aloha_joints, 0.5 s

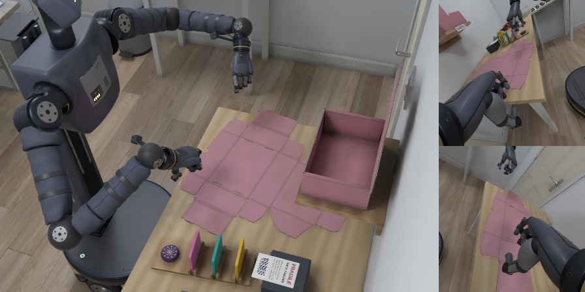R joints 36 44 -38 124 67 -73 -6, 441 -102 105, 4 8 -100, 45 89 9, 30, tips 16 16 107, 16 78 107, 6 44 74, -10 40 66, -21 39 60. L joints 18 61 -13 95 107 -78 -57, 457 326 79, -6 -23 -97, -36 91 -19, 30, tips 16 -16 107, 16 -78 108, 6 -44 75, -10 -40 66, -21 -39 60. Torso joints 661. Base. Camera 931 -977 1313, -26 61 -74, 94 33 -6
[0.307, 1.062, -0.228, 1.660, 1.868, -1.361, -0.991, 0.31, 0.016, -0.016, 0.107, 0.016, -0.078, 0.108, 0.006, -0.044, 0.075, -0.010, -0.040, 0.066, -0.021, -0.039, 0.060, 0.621, 0.765, -0.667, 2.162, 1.161, -1.274, -0.110, 0.31, 0.016, 0.016, 0.107, 0.016, 0.078, 0.107, 0.006, 0.044, 0.074, -0.010, 0.040, 0.066, -0.021, 0.039, 0.060, 0.661, 0.000, 0.000, 0.000]

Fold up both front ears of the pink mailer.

[0.594, 0.847, -0.394, 1.606, 1.690, -1.519, -1.010, 0.31, 0.016, -0.016, 0.107, 0.016, -0.078, 0.108, 0.006, -0.044, 0.075, -0.010, -0.041, 0.066, -0.021, -0.040, 0.059, 0.620, 0.765, -0.667, 2.161, 1.161, -1.273, -0.111, 0.31, 0.016, 0.016, 0.107, 0.016, 0.078, 0.107, 0.006, 0.044, 0.075, -0.010, 0.040, 0.066, -0.021, 0.040, 0.059, 0.661, 0.000, 0.000, 0.000]
